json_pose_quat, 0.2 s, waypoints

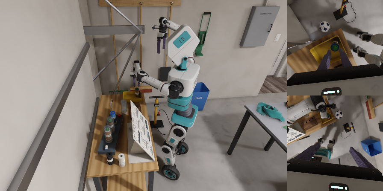R 329 -188 541, 0 0 -100, 0 -100 0, 128. L 534 -63 148, 0 0 -100, -97 -26 0, 36. Base. Camera -220 1298 1105, 36 -74 -57, -89 -45 1
{"right": {"position": [0.329, -0.188, 0.541], "rotation": [0.000, -1.000, 0.001, 0.000], "gripper": 0.128}, "left": {"position": [0.534, -0.063, 0.148], "rotation": [0.000, 0.794, -0.608, -0.002], "gripper": 0.036}, "base": [0.000, 0.000, 0.000]}

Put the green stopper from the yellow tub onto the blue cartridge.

{"right": {"position": [0.329, -0.189, 0.541]}, "left": {"position": [0.534, -0.063, 0.133]}}
